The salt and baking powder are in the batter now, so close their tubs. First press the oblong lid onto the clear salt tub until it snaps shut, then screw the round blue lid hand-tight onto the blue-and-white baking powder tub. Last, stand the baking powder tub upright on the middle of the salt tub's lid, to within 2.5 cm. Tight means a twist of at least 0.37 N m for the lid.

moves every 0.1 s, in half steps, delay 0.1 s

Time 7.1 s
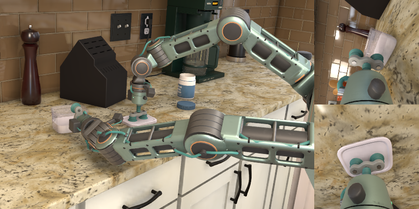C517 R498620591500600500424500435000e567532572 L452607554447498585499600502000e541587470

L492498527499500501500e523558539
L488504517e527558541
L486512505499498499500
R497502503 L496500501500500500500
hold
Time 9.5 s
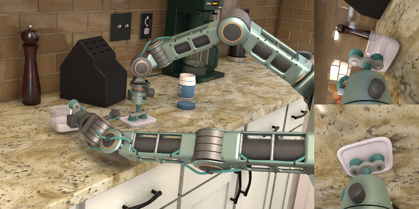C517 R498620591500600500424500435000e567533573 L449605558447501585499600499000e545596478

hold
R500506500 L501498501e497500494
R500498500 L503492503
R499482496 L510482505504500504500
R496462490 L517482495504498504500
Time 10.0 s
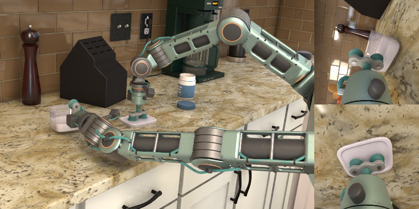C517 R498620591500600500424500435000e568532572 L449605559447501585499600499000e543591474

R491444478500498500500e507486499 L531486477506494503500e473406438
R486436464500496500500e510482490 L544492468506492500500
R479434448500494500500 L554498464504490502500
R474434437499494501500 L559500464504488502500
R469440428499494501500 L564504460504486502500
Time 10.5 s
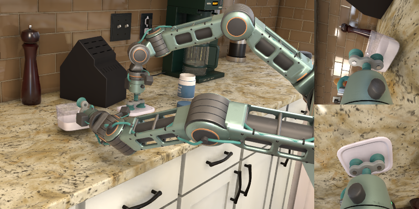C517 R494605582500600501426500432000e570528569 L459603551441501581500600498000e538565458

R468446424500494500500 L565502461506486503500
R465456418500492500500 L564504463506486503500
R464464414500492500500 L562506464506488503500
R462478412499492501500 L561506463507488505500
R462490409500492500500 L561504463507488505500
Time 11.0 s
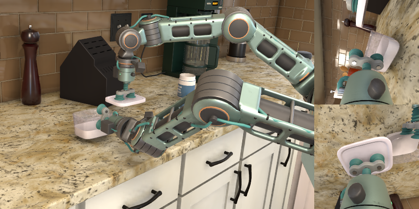C517 R486593561500600501431500428000e566533563 L476603540431501572501600499000e540553448

R465500418500492500500 L555506468507488505500
R469506428500494500500 L545508475505490506500
R478510450499496501500 L530512486505494506500
R486510467499496501500 L516514494505496506500
R492504486 L506514500
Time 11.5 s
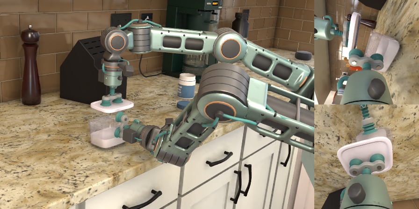C517 R478593543500600500435500424000e560548556 L487606532425500566500600500000e540552444

L501514504
L500514506
L498512504504502502530
hold
hold
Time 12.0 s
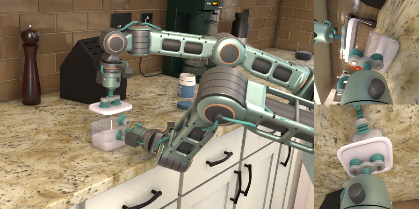C517 R478593541500600500435500424000e560549556 L488607532424497565498600502000e540553445

L497512506
hold
hold
hold
L506500495
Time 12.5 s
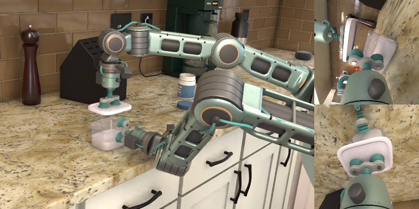C517 R478593542500600500435500424000e560549556 L488608532425496566498600503040e539555446

L512502489
L522500482
L529500476
L526500478
L519500482
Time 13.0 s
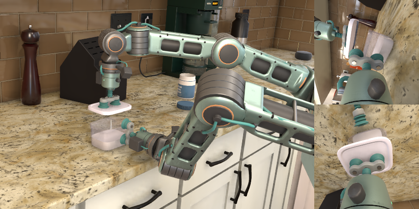C517 R478593542500600500435500424000e560549556 L492608528425496566498600503040e540553444

hold
L503500497
hold
hold
R502508496
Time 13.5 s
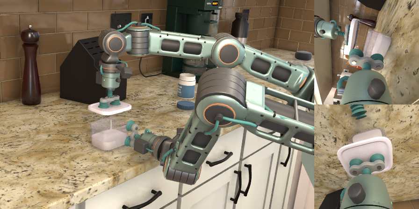C517 R478593542500600500435500424000e560549556 L494608526425496566498600503040e540553444

R502518490
R503528483
R504536480
R502534485
R502528490
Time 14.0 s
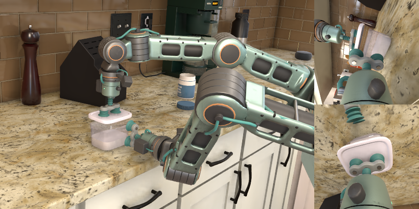C517 R478601538500600500435500424000e560549554 L494608526425496566498600503040e540553444

R502522496
R500520500
R500520500
R500520500
R500524500
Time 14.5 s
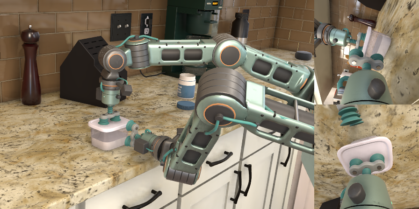C517 R479605537500600500435500424000e560549553 L494608526425496566497600503040e540553444

R499532501
R499536501
R499538501
R497538500
hold
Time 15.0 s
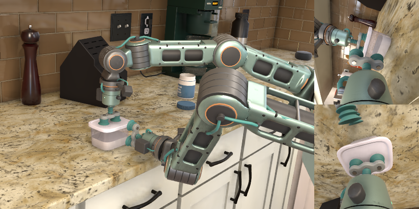C517 R479605537499600500435500424000e559550553 L495608526425496566497600503040e540553444

L494504503
hold
R497534500
R499528501
R499522501
R499510501
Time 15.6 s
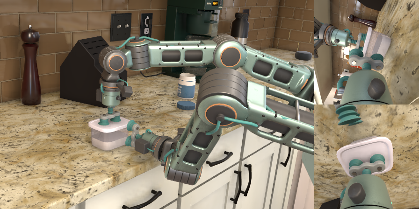C517 R479606537499600500435500424000e560550553 L495608526425496566497600503040e540554444

R499500501
R499492501
R499486501
hold
hold
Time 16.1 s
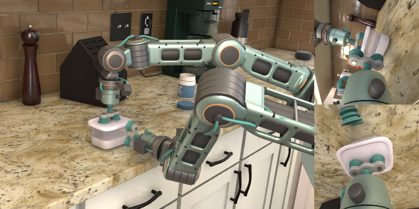C517 R478604538500600500435500424000e560549553 L494608527425496566498600503040e540553444

hold
hold
R500502500
R501506499
R501508499
R500508500500498500530
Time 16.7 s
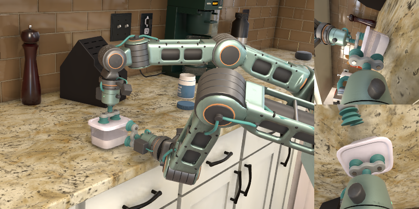C517 R478605537500600500435500424000e560549553 L494608527425496566498600503040e540553444

hold
R500502500500500500500
hold
hold
hold
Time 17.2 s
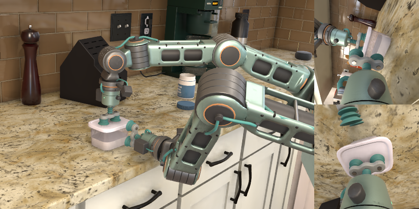C517 R478605537500600500436500423040e560549553 L494608527425496566498600503040e540553444

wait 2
R500496500
R500488503
R502478514500494500500
R507470529501488501500
R515468552501476501500
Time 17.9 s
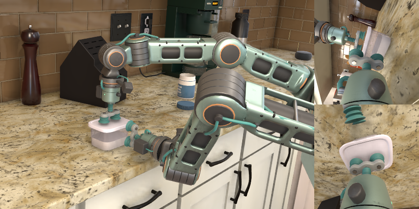C517 R479602540499600500439500421040e561546555 L494609527425496566498600503040e540553444

R520470572503466503500
R526476590503458503500e521450535
R532482602506454503500
R536486606507452505500
R539484603508450506500
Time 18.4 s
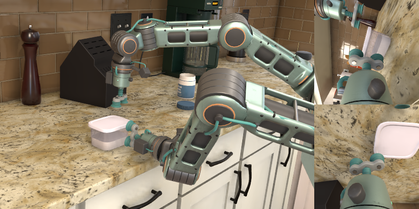C517 R486596563495600503472502404040e567532562 L494609527425496566498600503040e540553444

R546486599510448505500
R549488599513448505500
R552492597514448506500
R554492594515448505500
R559494593517446503500
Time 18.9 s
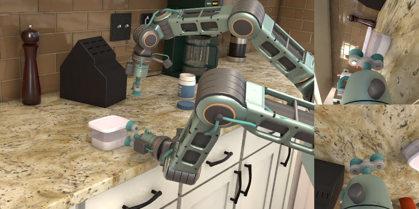C517 R498593589487599509518512402040e574523557 L494609527425496566498600503040e540553444

R563498592518446502500
R566502589518446502500
R569504583518446502500e516484488
R575508581521444502500e525472501
R579510579524446499500e529464511
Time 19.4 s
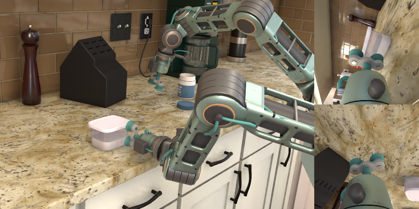C517 R515594612477596516561527425040e578519554 L494609527425496566498600503040e540553444

R579512574526446498500e530464518
R581516570526446498500e526472519
R584520564527446497500e514486515
R584520558526446495500e504496513
R579518550526450495500
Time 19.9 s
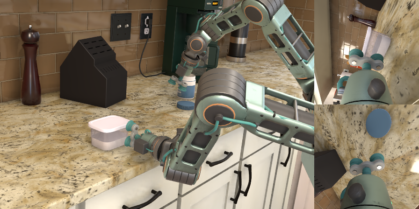C517 R537598630468592524587538469040e583513558 L494608527425496566498600503040e540553444

R568516541523458495500
R550512530517470498500
R530508518511482498500
R514504509
R504500502501498499500
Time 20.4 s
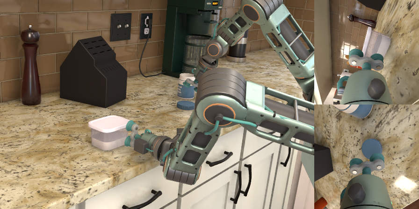C517 R548601637464589528592539496040e583513562 L494608527425496566498600503040e540553444

hold
hold
R497506503496500496500
R496512504493500490500
R490522507488500484500
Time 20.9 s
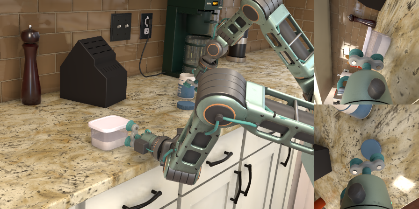C517 R548602637467591525593535495040e582514563 L494608527425496566498600503040e540553444

R486530508482500478500
R484536509478500474500
R485540511480500472460
R485540511480500472500
R486538508480500475500
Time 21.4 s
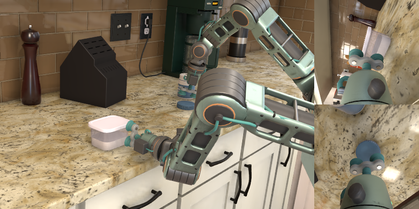C517 R544611640489599509599512491040e577520577 L494609527425496566498600503040e540553444

R490534507484500480500
R494532505489500485500
R497526503
R499522499499500499500
R499516499
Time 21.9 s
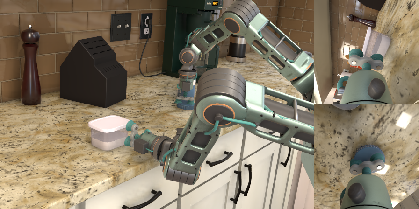C517 R542618641500600501600500491000e574526585 L494608527425496566498600503040e540553444

R501518499
R501520499
hold
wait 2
R501512499
R501504499
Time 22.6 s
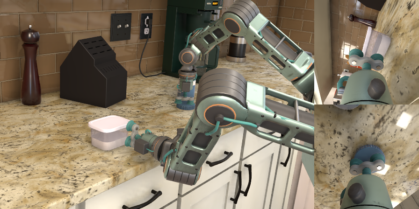C517 R542618641500600500600500491000e574526586 L494608526425496566497600503040e540553444

R501484501500498500500
R503462506500496500500
R504436513500490503500
R506422521500484503500
R506414533499478501500
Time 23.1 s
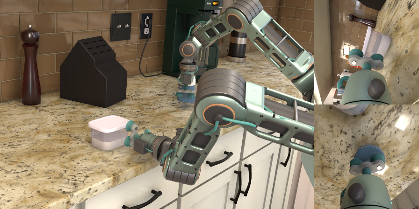C517 R543607643501600500600499497000e579521586 L494608526425496566498600503040e540553444

R507412543499472501500
R509414551499464501500
R512422557500460503500
R513436567500454503500
R513456570499450501500
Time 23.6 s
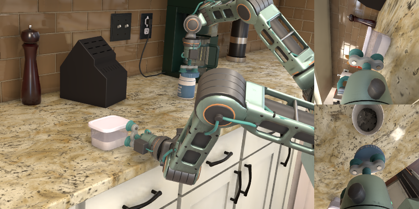C517 R545585657501600500595499530000e588517598 L494608526425496566498600503040e540553444

R513482570499452501500
R512502563499458501500
R507510546500468503500
R505510528500480503500
R502506511500490503500
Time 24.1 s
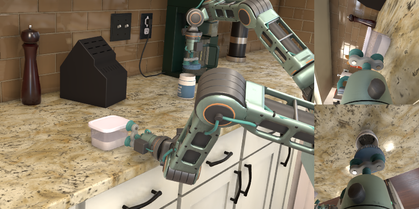C517 R547584671500600500580499560000e592524613 L494609527425496566498600503040e540553444

hold
hold
hold
R496506504
R493514507
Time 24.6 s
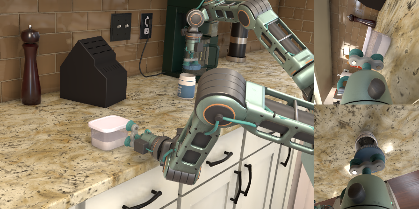C517 R547585672500600501580499561000e592524613 L494608527425496566498600503040e540553444

R488524514
R484528515
R487528512
R494524505
R499518501
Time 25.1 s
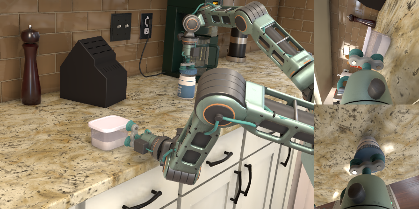C517 R544592674500600500580500561000e590530617 L494609527425496566498600503040e540553444

R500514500
R500514500
R500516500
R501512501
R501508501
